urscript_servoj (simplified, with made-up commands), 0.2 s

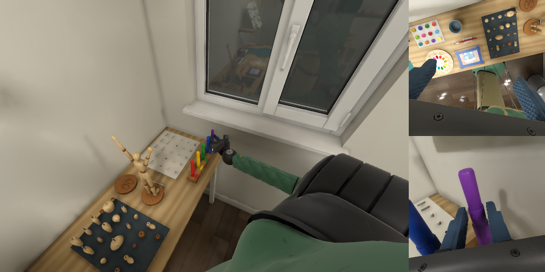R joints -10 43 -10 98 -55 -24 99, 724 -562 888, 97 -18 -14, -19 -98 0, 28. L joints 144 61 -115 120 123 -99 56, 562 309 1551, 0 0 -100, 0 -100 0, 110. Torso joints 888. Base. Head -37 43. Camera 125 -49 1651, 58 -43 -69, -60 -80 0
right: servoj([-0.1726, 0.7572, -0.1751, 1.7107, -0.9579, -0.4118, 1.7257])
right: rq_move(191)
left: servoj([2.5183, 1.0615, -1.9990, 2.0926, 2.1505, -1.7212, 0.9778])
left: rq_move(0)
set_torso([0.888])
set_base([0.000, 0.000, 0.0000])
set_head([-0.6396, 0.7592])

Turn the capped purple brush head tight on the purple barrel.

right: servoj([-0.1969, 0.7211, -0.0731, 1.6776, -1.1042, -0.1410, 1.8223])
set_base([0.000, 0.000, 0.0002])
